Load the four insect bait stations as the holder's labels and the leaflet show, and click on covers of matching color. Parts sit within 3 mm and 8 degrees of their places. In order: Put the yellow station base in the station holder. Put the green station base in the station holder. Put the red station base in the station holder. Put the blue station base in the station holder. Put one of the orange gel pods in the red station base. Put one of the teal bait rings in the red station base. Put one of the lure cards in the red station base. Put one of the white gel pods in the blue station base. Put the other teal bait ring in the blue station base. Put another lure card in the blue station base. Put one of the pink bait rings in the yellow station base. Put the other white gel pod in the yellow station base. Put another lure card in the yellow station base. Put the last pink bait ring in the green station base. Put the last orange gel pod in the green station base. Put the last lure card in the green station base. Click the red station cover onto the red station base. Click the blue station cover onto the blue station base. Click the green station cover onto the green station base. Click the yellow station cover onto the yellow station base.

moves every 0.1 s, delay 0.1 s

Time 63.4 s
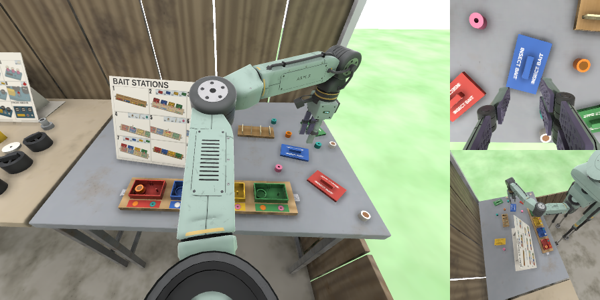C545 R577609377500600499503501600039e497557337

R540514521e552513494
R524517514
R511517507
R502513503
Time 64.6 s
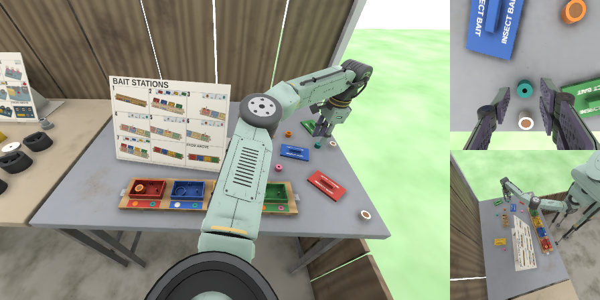C545 R594621386500600500503500600039e518566337

R500512501
hold
hold
R500500499
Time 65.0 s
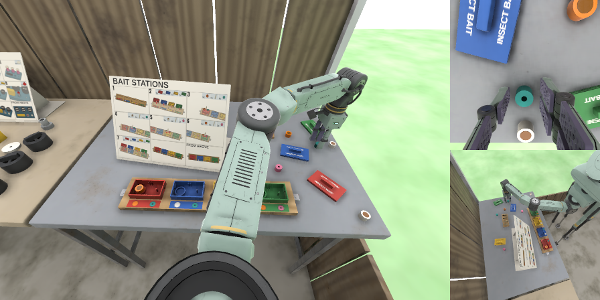C545 R594627386500600500503500600039e517569337

R500500499500500500480
hold
hold
hold
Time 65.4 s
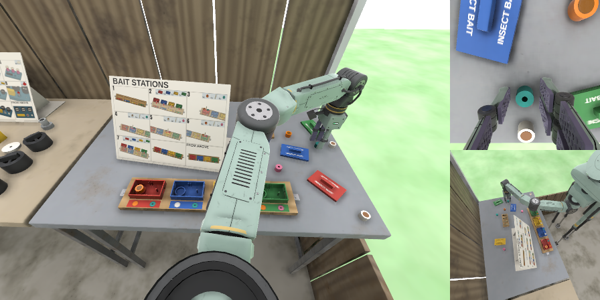C545 R594627386500600500503500600038e517569338

hold
hold
hold
hold
R500488500e501491498
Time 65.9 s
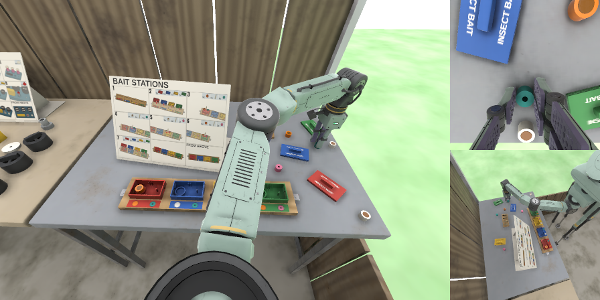C545 R594626386500600500503500600023e517569337

R498474499e499484497
R486461494e485477499
R472459488e466476501
R456469482e447478502
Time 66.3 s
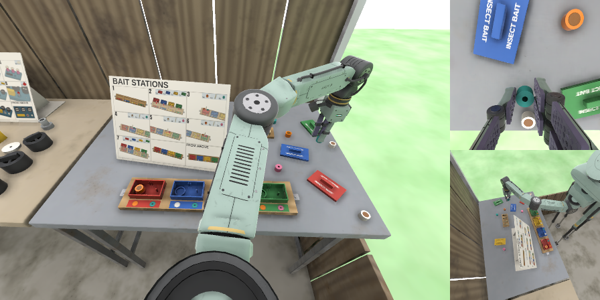C545 R590615384500600501503499600023e515563337

R447481476e437484501
R442493474e432489497
R440497472e432492492
R439500472e434494487
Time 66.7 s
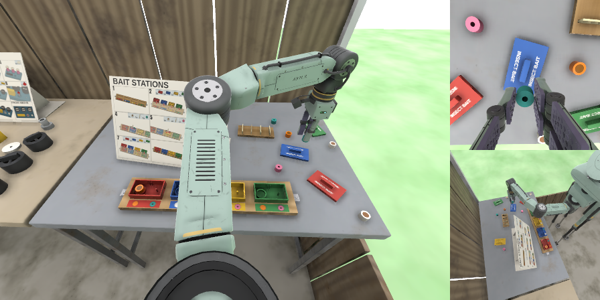C545 R572609376501600502503498600023e491556337

R439500472e436495482
R440501472e439496478
R442501471e443498475
R441501471e444500471
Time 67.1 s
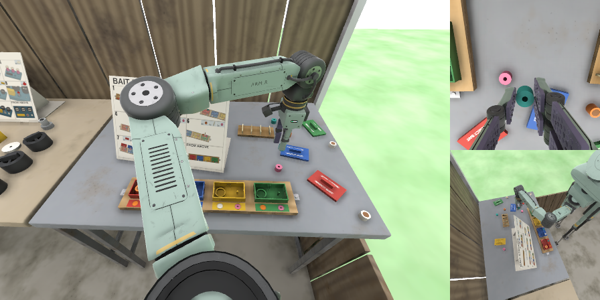C545 R545608363501600501503499600023e464553330

R440500470e445501466
R440500470e447503462
R442500471e451505459
R440501473e452507454
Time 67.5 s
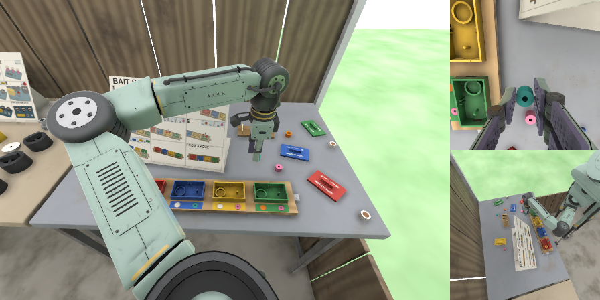C545 R524608353501600501503499600023e441553316

R439501476e455509450
R438501480e459512448
R436500484e464515447
R435500486e469515446
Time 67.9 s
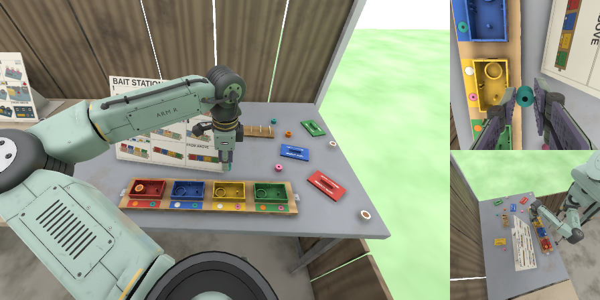C545 R496609342501600501503499600023e422557296

R435500486e474515445
R435501486e479514445
R435501487e486499442
R436502487e490496442
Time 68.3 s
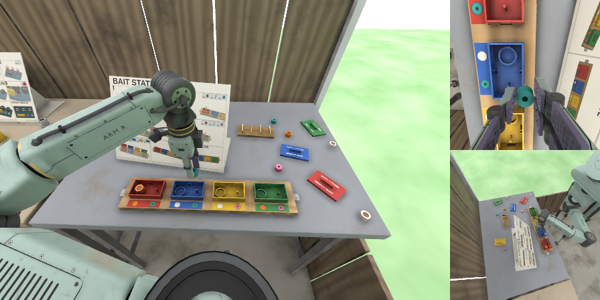C545 R474609337501600500503500600023e411563273

R439504487e494503452
R447508488e495513462
R457512491e497513472
R476515495
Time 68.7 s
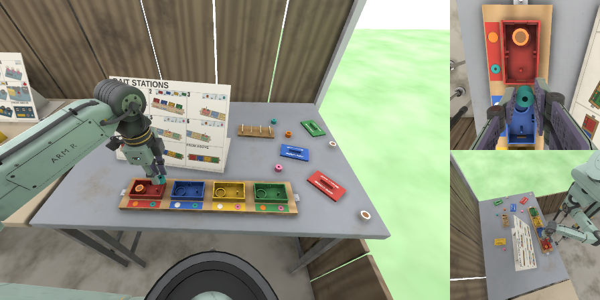C545 R449610332501600500503500600023e408565253

R490516498
R498511500
R500505500
hold
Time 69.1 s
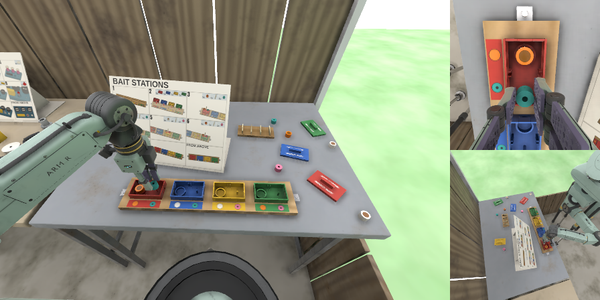C545 R442616330500600500503500600023e407569248

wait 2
R501502500
R502504500500499500500
R501505500
R500505500
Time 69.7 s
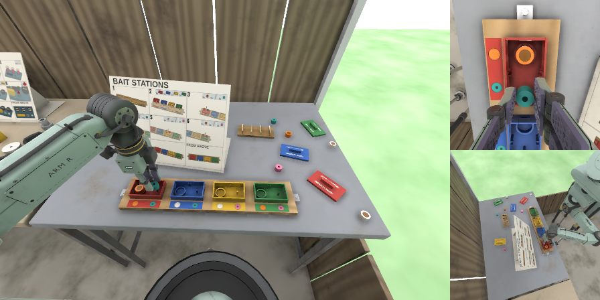C545 R443617330500600500503500600023e407570248

R500506500
R500506500
R500506500
R500506500
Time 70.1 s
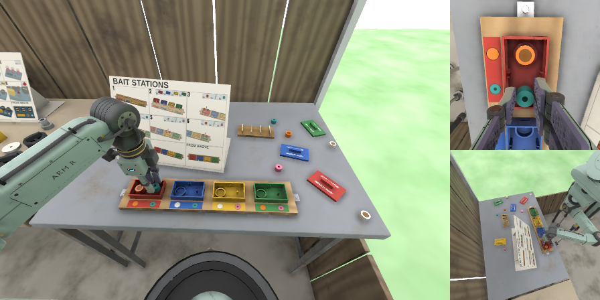C545 R443619330500600500503500600023e407571248

R500506500
R500505500
R500503500500500500510
R500501500500500500503
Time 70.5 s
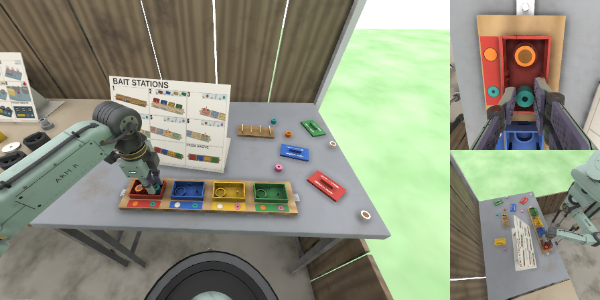C545 R443622330500600500503500600023e406572248

hold
hold
hold
hold
